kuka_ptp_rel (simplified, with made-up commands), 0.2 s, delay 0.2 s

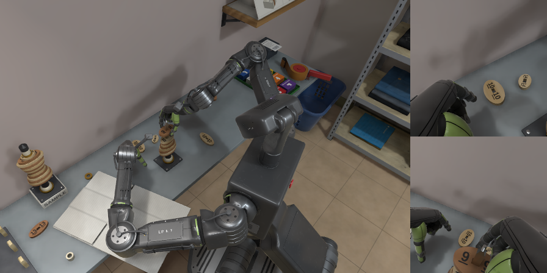R joints 128 37 -109 125 76 -67 114, 444 -60 207, 9 36 -93, 97 -25 0, 26, tips 15 19 124, 15 74 125, 6 45 63, -10 43 56, -22 41 51. L joints 77 36 -76 97 72 -56 45, 534 33 76, -14 -35 -93, -92 39 0, 65, tips 15 8 124, 15 -101 125, 6 -44 74, -10 -40 66, -22 -39 60. Torso joints 294. Base. Camera -46 650 1123, 27 -61 -74, -88 -47 6

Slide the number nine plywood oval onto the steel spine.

R: PTP_REL {A1 -0.56, A2 -0.09, A3 -0.79, A4 0.51, A5 -1.41, A6 0.36, A7 1.03}
R: GRIP(10.5)
L: PTP_REL {A1 0.06, A2 0.01, A3 0.03, A4 0.02, A5 0.06, A6 -0.07, A7 0.00}
L: GRIP(64.6)
